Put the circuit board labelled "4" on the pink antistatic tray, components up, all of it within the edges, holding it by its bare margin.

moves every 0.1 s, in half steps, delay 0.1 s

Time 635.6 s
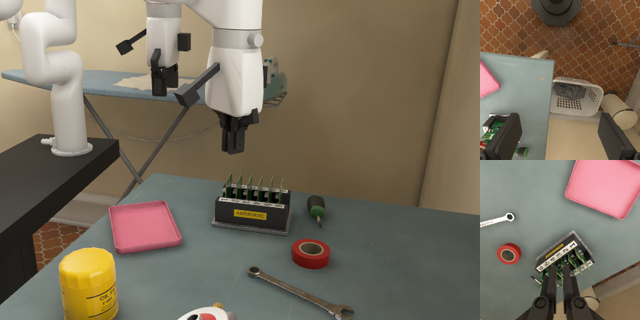C520 R499560430500600500434500575008e393501448 L458553500500600500512500599089e382482575

R540524533501462498500
R535526530501460498500
R530526527501460498500
R525526521500460500500
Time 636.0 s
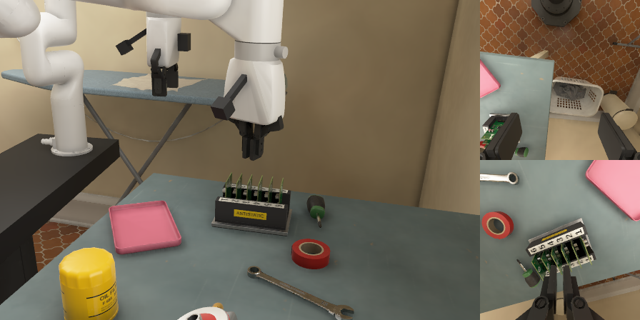C520 R507565437500600500415500553008e401508446 L458553500500600500512500599089e382482575

R520526518500460500500
R514528511500462500500
R508522505501468498500
R504516501501476498500
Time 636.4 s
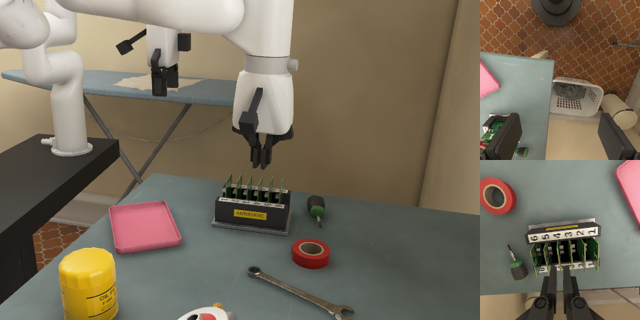C520 R511571441499600500404500528008e405513446 L458553500500600500512500599089e382483575

R502510501500486500500
hold
hold
hold
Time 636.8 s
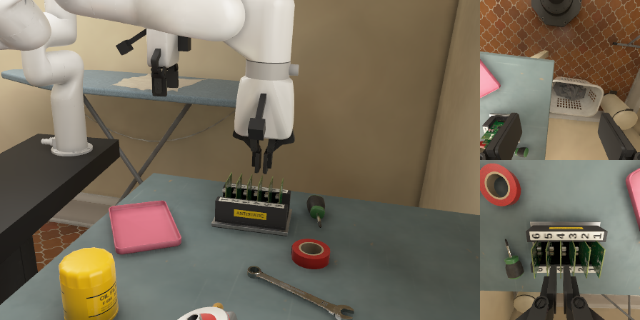C520 R511572441500600500402500519008e405513446 L458553500500600500512500599089e382483575

hold
R498510499
R498522499
R497528501
R499526502e496496502
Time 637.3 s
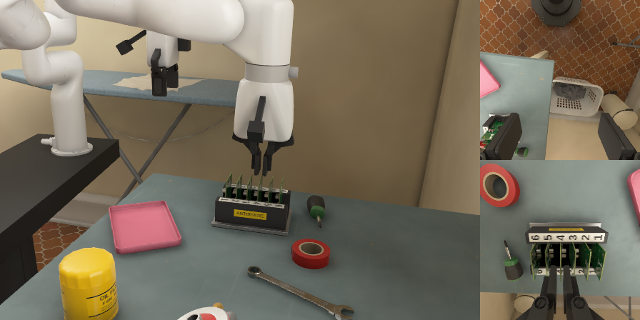C520 R511574441500600500402500519008e405513447 L458553500500600500512500599089e382483575

R500520500
R501514498
hold
hold
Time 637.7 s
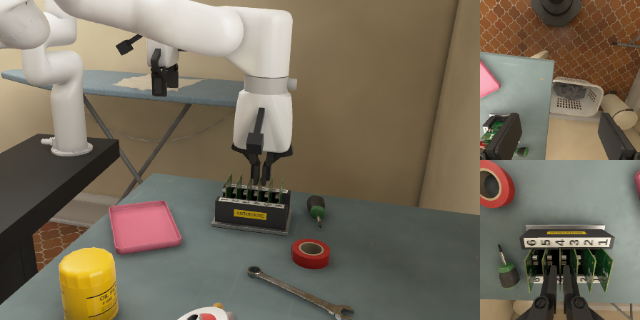C520 R511579441500600500402500519008e405513447 L458553500500600500512500599089e382483575

R500500500500500500492
hold
hold
hold
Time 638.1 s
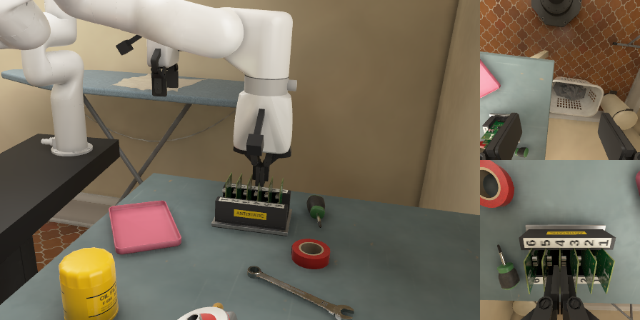C520 R511579441500600500402500519001e405513447 L458553500500600500512500599089e382483575

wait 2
R500492500
R500480500
R500460500
R500444500
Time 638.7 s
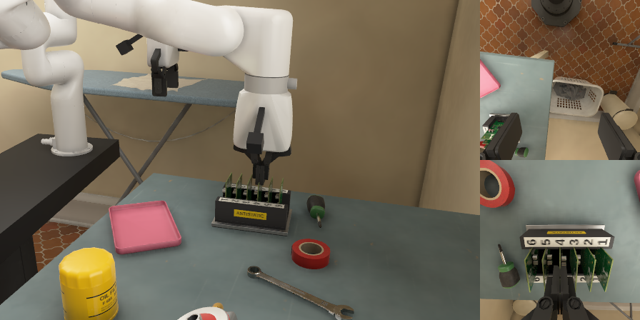C520 R511577441500600500402500519001e405513447 L458553500500600500512500599089e382483575

R500434500
R500430500500500500500
R500440500
R500456500
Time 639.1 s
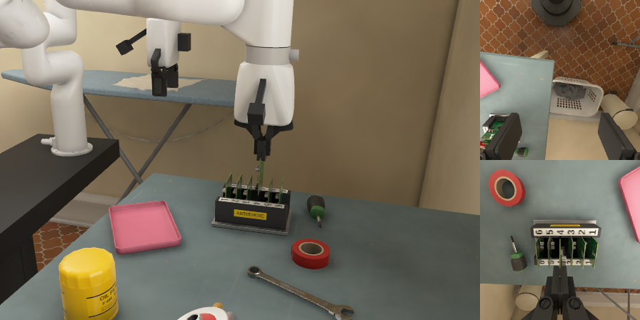C520 R511565441500600500402500519001e405512444 L458553500500600500512500599089e382483575

R500478500
hold
hold
hold
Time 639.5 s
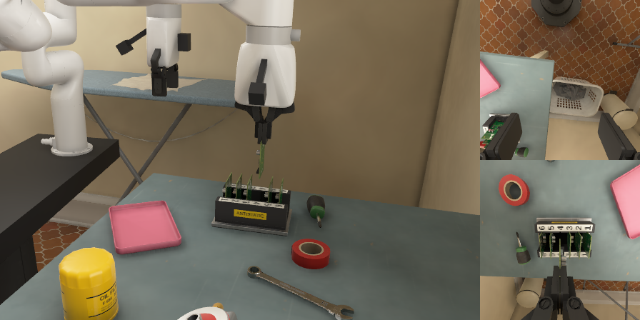C520 R511558441500600500402500519001e407513442 L458553500500600500512500599089e382483575

hold
R483498494501506506500
R464496489504512512500
R444496480504518519500
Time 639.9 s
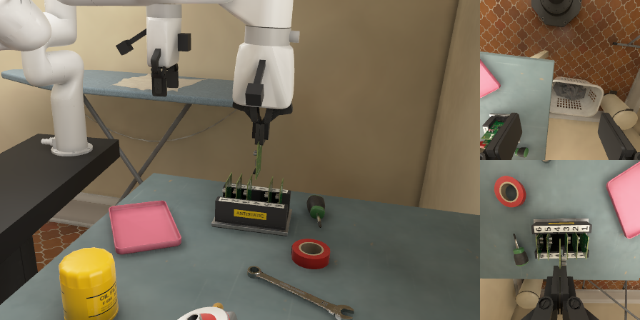C520 R509559440497600501402497522001e406513442 L458553500500600500512500599089e382483575

R429500478507522526500e483472489
R419504474509524527500
R417506470511524526500
R419512474511524526500
